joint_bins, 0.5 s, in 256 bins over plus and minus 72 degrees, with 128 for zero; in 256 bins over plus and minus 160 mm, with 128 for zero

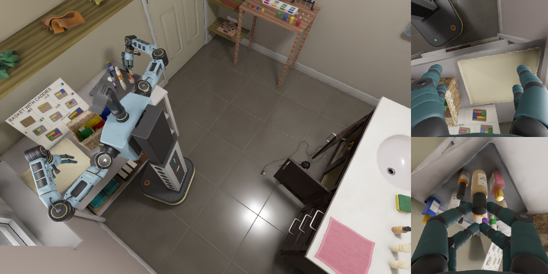R joints 111 93 -115 77 -63 74 20, 438 -546 924, 32 36 -88, -75 66 -1, 17, tips 19 -16 130, 19 17 131, -19 6 127, -19 -6 127. L joints 133 87 -114 131 -77 100 105, 346 313 1022, 4 -3 -100, 50 87 0, 112, tips 19 66 131, 19 -66 131, -19 -66 131, -19 66 131. Torso joints 662. Base. Camera -587 425 2210, 17 -41 -90, -94 -33 -3

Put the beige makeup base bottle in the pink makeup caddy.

136 124 148 139 126 158 132 6 128 128 128 128 128 128 128 128 128 128 128 128 128 128 128 128 128 128 128 255 128 128 128 128 128 128 128 128 128 128 128 128 128 128 128 128
